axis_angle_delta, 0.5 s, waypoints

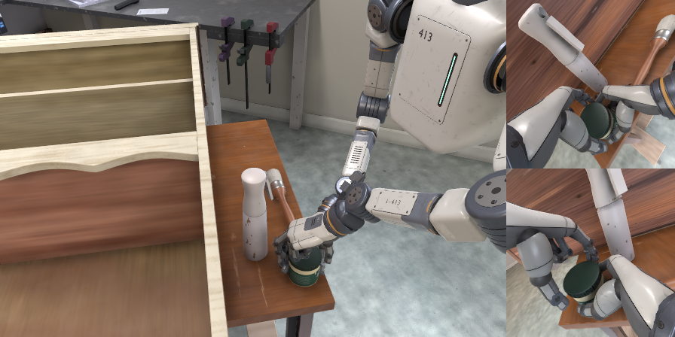R 379 58 29, 42 76 -49, 88 -47 1, 63, tips 14 9 124, 23 90 128, 6 84 126, -10 43 56, -22 42 51. L 378 57 75, -1 1 -100, -79 61 2, 83, tips 16 3 124, 24 -95 126, 6 -95 125, -10 -40 64, -21 -38 57. Camera 686 524 772, -29 -72 -63, -92 39 -2

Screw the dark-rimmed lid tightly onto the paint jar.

right position: 0.0 0.0 0.0; rotation: -0.15 0.12 0.98 0.5; gripper: 4.9; thumb: 0.3 4.6 -1.2; index: 0.0 -0.9 0.0; middle: 0.0 -2.4 -0.6; ring: 0.0 0.0 0.0; little: 0.1 0.0 0.1
left position: 0.0 0.0 1.3; rotation: -0.03 0.01 1.00 7.6; gripper: 8.2; thumb: -0.1 -0.1 0.0; index: 0.0 0.0 0.0; middle: 0.0 0.0 0.0; ring: 0.0 0.0 0.3; little: 0.0 -0.1 0.2
